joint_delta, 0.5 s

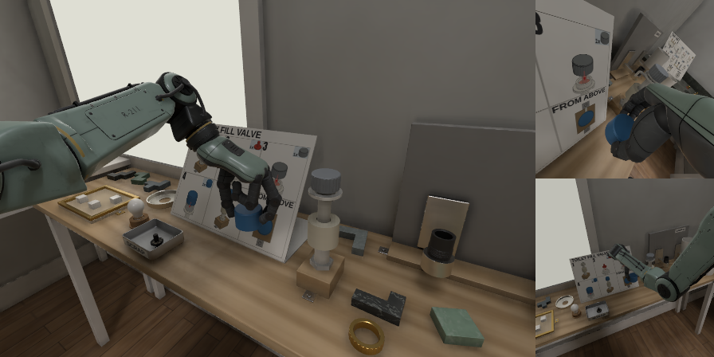R joints -29 19 80 -37 -96 83, 607 151 141, 0 0 -100, 52 -85 0, 52, tips 19 20 149, 31 91 150, 8 90 150, -13 50 69. Torso joints 772. Base. Camera 298 -230 416, 64 67 -38, 71 -70 -4

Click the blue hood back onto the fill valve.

R565503676518451259485t501518497i499491499m500492498r500502499 B500500500
